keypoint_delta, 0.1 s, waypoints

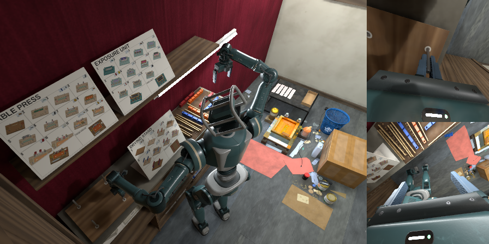R 245 932 1236, 0 100 0, 85 0 53, 110. L -392 1329 609, 1 100 0, 79 -1 -61, 9. Base. Camera 1430, -1 74 67, 100 1 0

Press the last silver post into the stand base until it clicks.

R500500500 L501510500491501505505501495 B500500500
